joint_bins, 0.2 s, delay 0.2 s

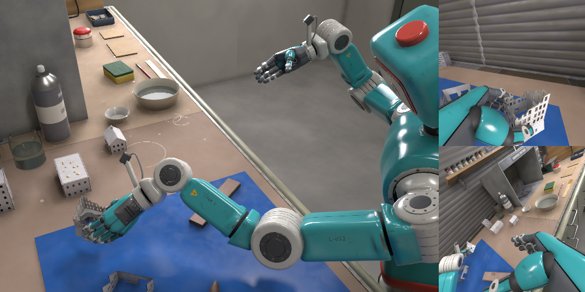R joints 57 62 -5 120 -89 73 -73, 355 -154 1105, 23 95 -20, 88 -29 -37, 63, tips 10 -8 81, 14 69 82, 3 70 83, -8 70 80, -19 69 68. L joints 73 10 -20 52 -20 -73 113, 573 229 960, 79 -4 -62, -5 -100 0, 33, tips 11 -9 82, 14 -51 83, 3 -51 83, -9 -52 80, -18 -47 72. Torso joints 289. Camera 193 687 1515, 26 -78 -58, -95 -32 0

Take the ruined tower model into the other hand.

145 110 111 115 124 131 110 255 128 128 128 128 128 128 128 128 128 128 128 128 128 128 128 127 134 137 165 155 108 96 71 128 128 128 128 128 128 128 128 128 128 128 128 128 128 128 128
